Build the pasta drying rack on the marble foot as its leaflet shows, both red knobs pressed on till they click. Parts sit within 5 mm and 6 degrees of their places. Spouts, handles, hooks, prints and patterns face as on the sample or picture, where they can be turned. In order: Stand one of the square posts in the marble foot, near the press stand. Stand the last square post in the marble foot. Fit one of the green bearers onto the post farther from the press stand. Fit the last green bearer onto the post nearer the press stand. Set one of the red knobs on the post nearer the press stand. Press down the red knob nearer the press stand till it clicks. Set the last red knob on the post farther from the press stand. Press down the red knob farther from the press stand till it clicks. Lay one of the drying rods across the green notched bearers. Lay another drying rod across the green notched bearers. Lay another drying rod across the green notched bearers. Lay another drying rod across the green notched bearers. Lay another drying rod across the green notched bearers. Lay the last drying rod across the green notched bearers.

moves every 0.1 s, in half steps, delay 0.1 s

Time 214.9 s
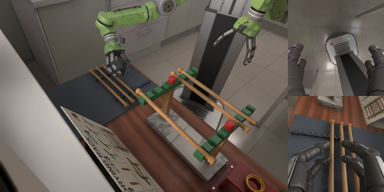C547 R485647425534562429428469438021t518481647i518519647m482519647r482481647e535593497 L604612425486599501433490574126t518574647i518426647m482426647r482574647e666584470

R501534502
R501532502
R501524502
R504512502
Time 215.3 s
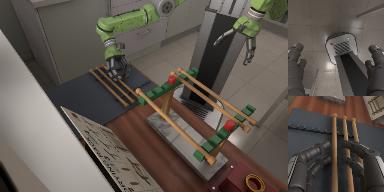C547 R485655425534563430428470438021t518481647i518519647m482519647r482481647e533594496 L604612425486599501433490574126t518574647i518426647m482426647r482574647e666584470

hold
R501498502
hold
Rt500503500i500497500m500497500r500503500
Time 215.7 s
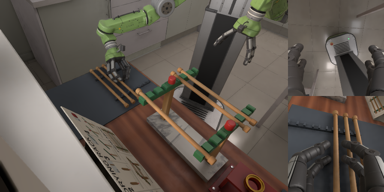C547 R485656425534563430428470438021t518481647i518519647m482519647r482481647e533594496 L604612425486599501433490574126t518574647i518426647m482426647r482574647e666584470

Rt500506500i500495500m500495500r500505500
Rm500495500r500505500
Rt500506500i500495500m500495500r500505500
Rt500505500i500495500m500495500r500505500
